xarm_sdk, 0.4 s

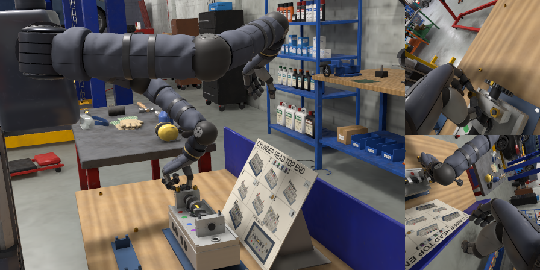R 640 -50 1234, 37 12 -92, -38 92 -4, 44, tips 15 17 124, 21 76 126, 4 76 125, -12 77 122, -27 78 110. L 415 115 927, 0 0 -100, 83 -55 0, 7, tips 18 -31 107, 18 -60 108, 6 -45 62, -10 -43 56, -22 -42 51. Base. Camera 53 -1274 1452, 30 92 -23, 95 -32 -5
right.set_servo_cartesian([640.2, -50.0, 1234.2, -177.6, 22.9, -156.6])
right.set_gripper_position(392)
right.move_thumb(14.7, 16.8, 124.0)
right.move_index(21.1, 76.4, 125.7)
right.move_middle(3.6, 75.9, 124.9)
right.move_ring(-12.2, 76.9, 121.9)
right.move_little(-27.1, 78.5, 109.6)
left.set_servo_cartesian([414.6, 115.3, 926.9, 179.9, -0.1, 56.3])
left.set_gripper_position(60)
left.move_thumb(17.6, -30.9, 106.8)
left.move_index(18.0, -60.0, 108.5)
left.move_middle(6.4, -45.2, 62.4)
left.move_ring(-10.0, -43.1, 55.8)
left.move_little(-21.6, -41.5, 50.9)
base.move(0.0, 0.0, 0.0)

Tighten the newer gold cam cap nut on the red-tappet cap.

right.set_servo_cartesian([639.9, -50.4, 1234.3, -177.6, 23.0, -156.6])
right.set_gripper_position(391)
right.move_thumb(14.6, 16.3, 124.0)
right.move_index(21.1, 77.2, 125.7)
right.move_middle(3.6, 76.6, 125.3)
right.move_ring(-12.2, 76.2, 121.9)
right.move_little(-27.1, 78.6, 109.6)
left.set_servo_cartesian([413.8, 113.0, 927.2, 180.0, -0.2, 70.7])
left.set_gripper_position(74)
left.move_thumb(17.6, -30.5, 106.2)
left.move_index(17.8, -63.3, 107.5)
left.move_middle(6.4, -44.2, 68.4)
left.move_ring(-10.0, -40.9, 62.0)
left.move_little(-21.7, -39.3, 56.0)
base.move(0.0, 0.1, 0.0)
